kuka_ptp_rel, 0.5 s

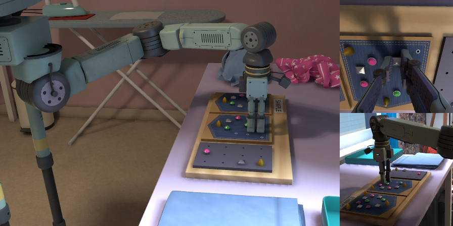R joints -53 100 85 85 81 96 -31, 786 97 46, 0 1 -100, -3 -100 -1, 15. Torso joints 525. Camera 761 -971 556, -18 90 -40, 98 17 -6

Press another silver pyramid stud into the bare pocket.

PTP_REL {A1 -0.12, A2 -0.15, A3 -0.17, A4 -0.04, A5 -0.09, A6 -0.13, A7 0.56}
GRIP(30.1)
